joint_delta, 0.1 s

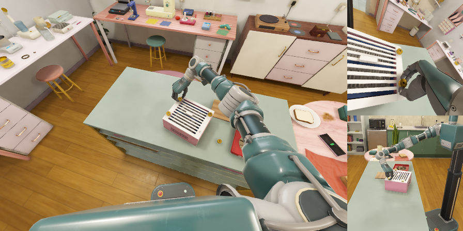R joints 64 17 -65 36 99 -85 -102, 619 -89 134, 1 1 -100, -39 92 0, 20, tips 15 26 124, 24 61 125, 6 61 125, -10 40 64, -21 39 58. Torso joints 832. Base. Head -5 58. Camera 124 -9 739, 53 -4 -85, -9 -100 0

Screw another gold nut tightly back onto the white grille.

R473543515584495561609484t501511497i499494498m500497499r500500497l501500497 B500500500 E501499
